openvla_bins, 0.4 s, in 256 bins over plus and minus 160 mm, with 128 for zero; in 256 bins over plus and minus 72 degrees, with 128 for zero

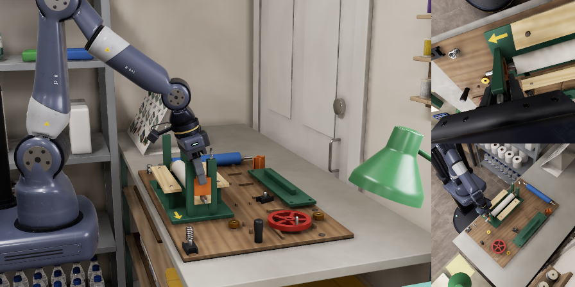R -39 87 1327, 25 92 30, -29 -23 93, 26. Base. Camera 1415, -1 -97 -25

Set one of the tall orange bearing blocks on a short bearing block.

128 129 128 128 128 128 95 128 128 128
